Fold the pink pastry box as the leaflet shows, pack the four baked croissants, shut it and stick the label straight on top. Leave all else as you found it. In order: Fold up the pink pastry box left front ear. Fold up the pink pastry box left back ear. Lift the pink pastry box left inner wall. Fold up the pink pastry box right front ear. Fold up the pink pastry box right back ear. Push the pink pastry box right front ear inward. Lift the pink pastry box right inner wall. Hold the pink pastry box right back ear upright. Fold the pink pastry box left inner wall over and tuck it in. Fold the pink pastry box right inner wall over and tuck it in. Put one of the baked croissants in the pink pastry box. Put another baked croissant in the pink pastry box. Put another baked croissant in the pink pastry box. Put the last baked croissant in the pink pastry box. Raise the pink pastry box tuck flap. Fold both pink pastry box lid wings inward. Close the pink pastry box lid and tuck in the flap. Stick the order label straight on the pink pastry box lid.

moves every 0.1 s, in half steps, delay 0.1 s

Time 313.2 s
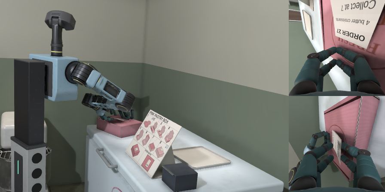C509 R451613749560555558461583461016t519484631i519515631m481517631r481484631e476572670 L481619772558565451451576543000t518504628i519494630m481494630r481504629e379556786

R578500434476498525500 Li500520489r500483490
R603500434474498529500
R592508446479498525500 Lt500488494m500523487r500483490
R568518471487500517500 Li500521489
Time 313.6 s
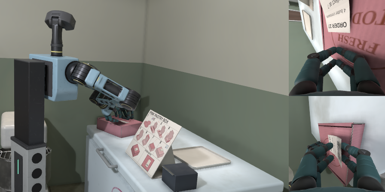C509 R462613739551570550451572450015t519484631i519515631m481517631r481484631e483566656 L481620773557566451451576544000t518504629i519494630m481494630r481504629e379556786

R540528494e510482476 Lr500482490
R522532506i500501500e502496499 Lm500524487
R513528511e499502506 Lt500487494
L498508497i500522488m500525487r500482490
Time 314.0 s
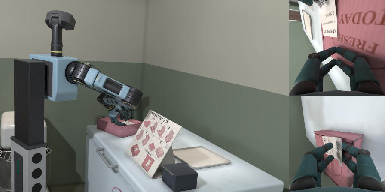C509 R469617737547574548447567448016t519484631i519515631m481517631r481484631e485562649 L481620773558565451451576544000t518504629i519493630m481493631r481503629e379556786

hold
hold
Ri500503501
hold
Rm500503501
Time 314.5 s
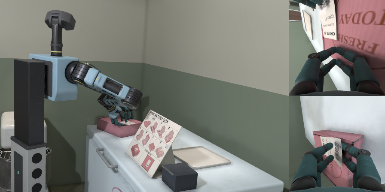C509 R470619737547574548447567448014t519484631i519514630m481514630r481484631e485562649 L481620773558565451452576543000t518504629i519493630m481494632r481503630e379556786

Rt500505500m500497501r500506500 L499504496t500489494i500520489m500523487r500483490
R501500502i500502501 L499498496t500489495i500519490m500522488r500484491
R501496502t500505500m500497501 L499492496t500490496m500521489r500485492
R500492500500500500500t500505500m500496500r500506500 L498486497i500518491r500486492
R499490498t500505500m500495500r500506500 L498480497m500520489r500486492
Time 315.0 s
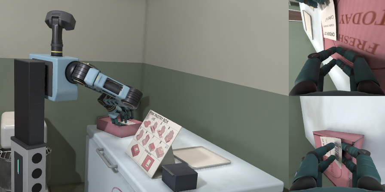C509 R470619738547574547447567448010t519488631i519514630m481512631r481489631e485562649 L481619773558565450451576543000t518504630i519493631m481494632r481504630e379556786

R498490497t500505500m500495500r500506500 L496476498t500490495i500517491m500519490r500485492
R496482498505500494500t500505500m500495500 L491470501501500502500t500491495i500517491r500485492
R493468500514500482500t500502499i500496499m500496498r500504498 L484460512502500503500
R491454501525502473500t500504497i500491497m500491495r500509495 L475452520505500507500i500517492
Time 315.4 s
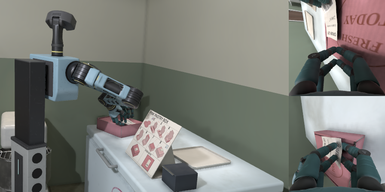C509 R470617737548574548448567448005t519494631i519515631m481509632r481493632e485562649 L481616772558565450451576542000t518504630i519493631m481494631r481505630e377554788

R488448504530502466500t500506496i500486495m500487493r500514492 L469448525505500507500t500494497i500513494m500514493r500490495e477454526
R482448516533504467500t500507496i500486494m500486492r500515491 L459452529506500508500t500499500i500504498m500506497r500498499
R472454537529502469500i500490496m500486493r500515492 L452464532506500508500t500500499m500505498
R466462559526502474500 L446474534506502508500t500499499i500504498
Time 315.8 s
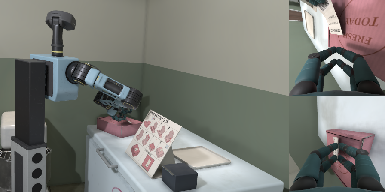C509 R469609739559558557459582459000t519497629i519509629m481507630r481495631e485564650 L477608776556568452449573544000t518505630i519493631m481494631r481506630e373547792

R459472574519500479500 L444482535506502508500t500499499i500504498m500505497r500497498
R455478581517500483500 L441486535506502508500
R453480583516500484500 L441488535507500507500e457476519
R462482567513500488500 L451492528e466480514
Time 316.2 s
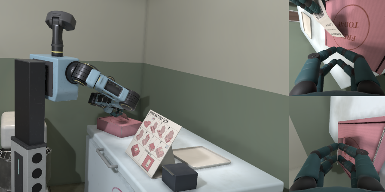C509 R464603750566542562471591470000t519497629i519509629m481507630r481495630e481568662 L468605782552572454446569547000t518506630i519493631m481494631r481507630e366543796

R475488540 L467494516502500503500r500497499
Lm500504498
hold
hold
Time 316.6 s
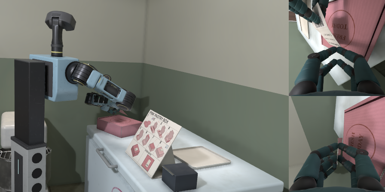C509 R459601759568535564475594475000t519497629i519509629m481507630r481495630e476571671 L461604786551574456444567548000t518506630i519493631m481494631r481507630e361540799

R500500497502500499500
hold
L499498498
hold
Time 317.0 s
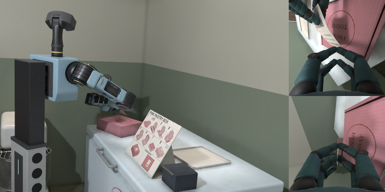C509 R459601759568534565476594476000t519497629i519509629m481507630r481495630e476571671 L461604786551574456444567548000t518506630i519493631m481494631r481507630e361540798

hold
hold
R499498498 L500498497
hold
L500498497
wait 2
R500506500493510497500 L501500494504508502500r500498498
R502512503487520492500 L504500492505514504500
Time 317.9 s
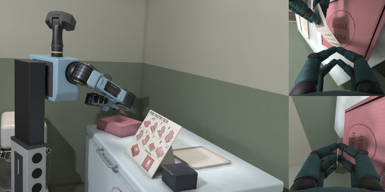C509 R459601759568534565476594476000t519497629i519509629m481507630r481495630e476571671 L462604786551574456444567548000t518506630i519493631m481494631r481507630e362540798

R503518505482530488500 L507502490506520505500
R503522505482532488500 L507502490506522505500i500503498r500497499
R501530502484524492500 L506500488506522505500
R499536498486514498500 L505500487506522505500
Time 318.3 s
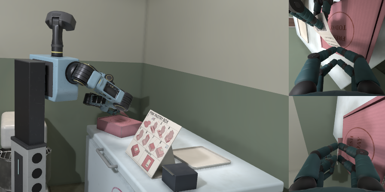C509 R460604760579535550477593471000t519497629i519509629m481507630r481495630e470574680 L463604785544577453448564557000t518506630i519493631m481495631r481508630e367540796

R497538495487506507500 L512508479
R495534493487502512500 L518518470
R495530493481500518500 L523526464
R495528493477500524500 L524530461
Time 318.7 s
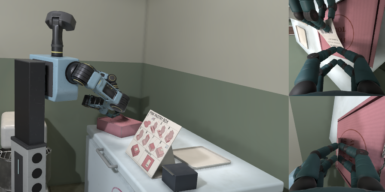C509 R460610759580540544474590466000t519497629i519509629m481507630r481495630e468576681 L464606783538579451451562562000t518506630i519492630m481495631r481508630e371541795

R497524495474500526500e503494500 L522532459
R498520497473500527500 L521530458
R500516500473500527500 L518530460
R501514502474500526500 L515530460500500500500
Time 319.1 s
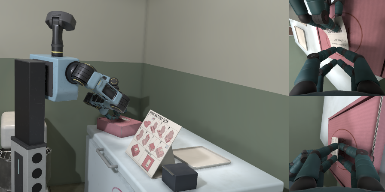C509 R459615759574556537462581454000t519497629i519509629m481507630r481495630e468575680 L468611776538579451451562562000t518506630i519492630m481495631r481508630e375544792

R501508502482500520500 L511520470i500504499
hold
R499500498
hold
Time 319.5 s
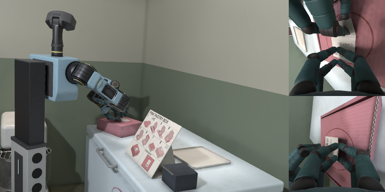C509 R459617759566568530453570445000t519497629i519509629m481507630r481495630e468575681 L471615771538579451451562562000t518506630i519493631m481495631r481508630e378546790

hold
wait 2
L496498498
hold
hold
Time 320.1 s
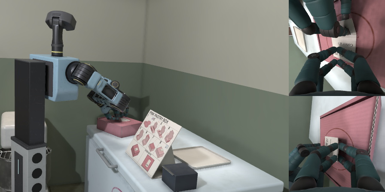C509 R459617759566569530453569445000t519497629i519509629m481506630r481495630e468575681 L471615771538579451451562562000t518506630i519493631m481495631r481508630e377546790

hold
R499498498500496500500 L499506498e508500494
R499500496500492500500 L499512498
R499500496500492500500 L500520497
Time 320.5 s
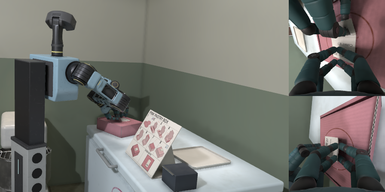C509 R459617759566569531453569445000t519497629i519509629m481507630r481495630e468575681 L471615771538579451451562562000t518506630i519493631m481495631r481508630e377546790

L499522496
L499524496
L499522496
L499516496
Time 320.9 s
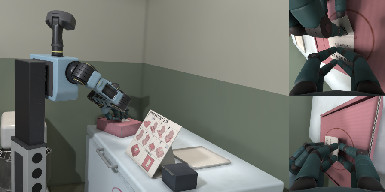C509 R459617758565569532455569443000t519497629i519509629m481507630r481495630e469574680 L471619771538579451452562562000t518506630i519493631m481494631r481507629e378548789

Rt500504498m500485492 Lt500497499i500507497m500507497r500496499
Lt500494497i500513493m500514493r500490496
Lt500492497i500517492m500518492r500488495
Lm500518491r500488495
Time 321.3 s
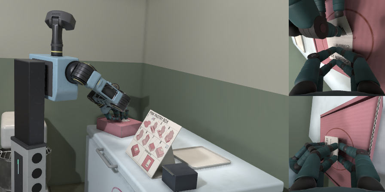C509 R459617758565569532455569443000t519497629i519509629m481507630r481495630e469574680 L471620771538579451452562562000t518504629i519493631m481493631r481504628e379549789

L499506496
Rt500502499i500496498m500492496r500508496 Lr500488495
R500496500t500501500i500501500m500501500r500501500
Rt500498500i500502500m500502500r500498500 Lt500492497
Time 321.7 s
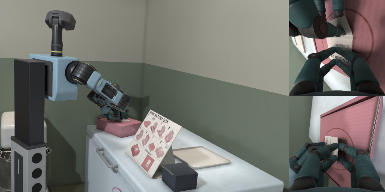C509 R459617759565569532455569443000t519497629i519510629m481507630r481495631e469574680 L471620771538579452452562562000t518503629i519492631m481493631r481504629e379549788

Rt500496500i500504500m500504500r500496500 Li500517492m500519491r500488495
Rt500490501i500507501m500507500r500489500
Rt500490501i500509501m500508500
Rt500492501m500507499r500493500
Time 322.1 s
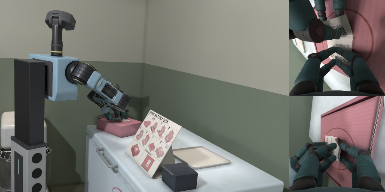C509 R459617759565569532455569443008t519490630i519515630m481513631r481489631e469574680 L471620771538579452452562562000t518503630i519492631m481493632r481503629e379549789

Rt500496501m500505499
Ri500502501m500504500
Ri500498501 Li500518491
Ri500496501
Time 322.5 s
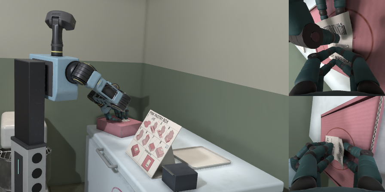C509 R459617759565569532455569444020t519484631i519521631m481517630r481484631e469574680 L471620771538579451452562562000t518502630i519492631m481493632r481503629e379549789

R500498497i500496500m500502501
R500498497
R500496497
R498496494 Lr500488494
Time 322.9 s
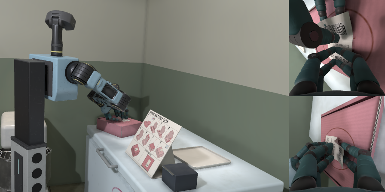C509 R459617759565569532455569444017t519484631i519517631m481518631r481484631e469574680 L470620771538579452452562562000t518502630i519492631m481493632r481503629e379549789

R495496486m500501501
R492498479m500499500
R490498473i500498499
R488496469m500499500
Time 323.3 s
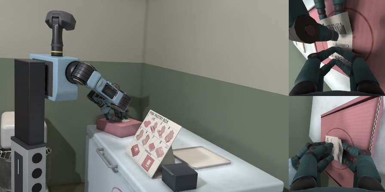C509 R459616757565569533455569444018t519484631i519518632m481518631r481484631e469574679 L471620771538579451452562562000t519502629i519492631m481493632r481502629e379549789

R486496471i500497499m500499500
R486496471i500497499
R486496471m500499500
R489496474i500497498
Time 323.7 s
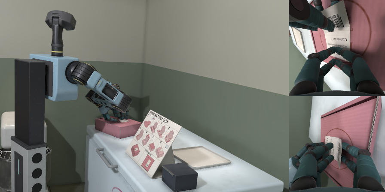C509 R457616753565569533455569444017t519484631i519517632m481517631r481484631e470575677 L471620771538579451452562562000t519502629i519492631m481492632r481502628e379549788

Ri500497498
R495498489
hold
hold
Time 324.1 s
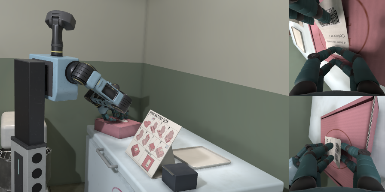C509 R456616750565569533455569444014t519484631i519515630m481516631r481484631e471575675 L471620771538579451452562562000t519502629i519492631m481492632r481502629e379549788

Lt500496498i500514494m500516493r500493497
Ri500501500 Lt500501500i500506497m500508496r500501500
Ri500501501 Lt500502500i500505497
Lm500507496r500501500
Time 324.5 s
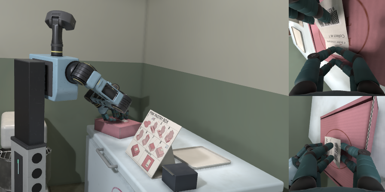C509 R456616750565569533455569444014t519484631i519514630m481516631r481484631e471575676 L471620771538579451452562562000t519502629i519491632m481492632r481503629e379549788

R498500501i500502501 L498506501t500502500r500501500
Lt500498499i500511495m500512494r500496498
Lt500495497i500516492m500518491r500491495
Lm500518491
